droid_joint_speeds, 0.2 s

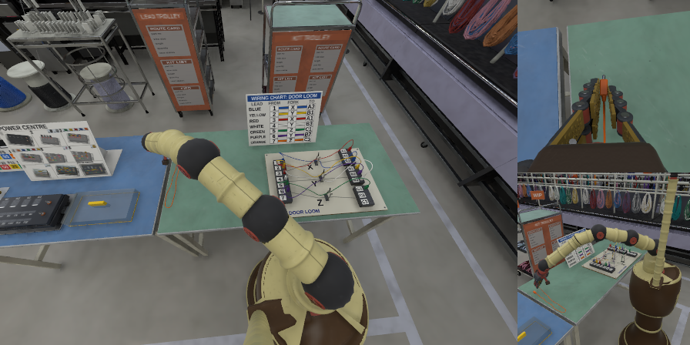R joints -38 65 0 59 -42 41 80, 808 464 72, 55 -12 -83, -22 -98 0, 12. Torso joints 277. Base. Head -13 57. Camera 50 185 893, 52 -12 -84, -22 -98 1

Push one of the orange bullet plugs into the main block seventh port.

[0.08, -0.43, 0.02, 0.37, 0.39, 0.19, -0.14, 1.00, 0.000, 0.000, 0.000, 0.00, 0.00, 0.00]
